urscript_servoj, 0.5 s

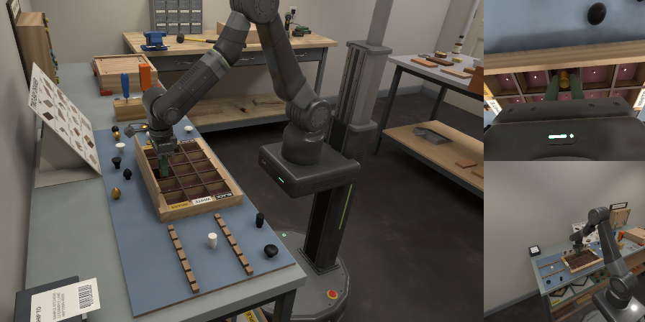R joints -6 43 86 0 51 7, 569 -16 57, 0 0 -100, -2 -100 0, 21. Torso joints 476. Base. Camera 781 896 660, -40 -75 -52, -90 44 6
servoj([-0.0980, 0.7465, 1.5021, -0.0056, 0.8960, 0.1170])
rq_move(207)
set_torso([0.476])
set_base([0.000, 0.000, 0.0000])

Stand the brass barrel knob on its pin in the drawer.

servoj([-0.0980, 0.7568, 1.5042, -0.0062, 0.8828, 0.1174])
rq_move(172)
set_base([0.000, 0.000, 0.0001])
